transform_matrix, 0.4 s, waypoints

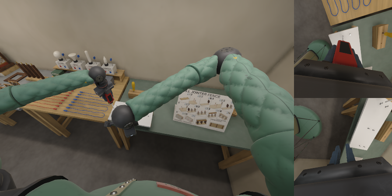R 420 114 313, 26 0 -97, 89 39 24, 18. L 649 312 301, 9 -1 -100, 81 -58 8, 42. Base. Camera 144 12 868, 67 4 -74, 7 -100 0
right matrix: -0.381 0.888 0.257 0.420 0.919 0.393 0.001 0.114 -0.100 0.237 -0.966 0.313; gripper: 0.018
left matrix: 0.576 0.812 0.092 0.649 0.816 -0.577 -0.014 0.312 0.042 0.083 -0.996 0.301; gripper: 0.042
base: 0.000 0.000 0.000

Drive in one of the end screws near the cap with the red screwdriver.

right matrix: -0.381 0.889 0.256 0.421 0.919 0.393 0.002 0.113 -0.099 0.236 -0.967 0.313
left matrix: 0.576 0.812 0.092 0.650 0.816 -0.578 -0.014 0.311 0.042 0.083 -0.996 0.299; gripper: 0.032
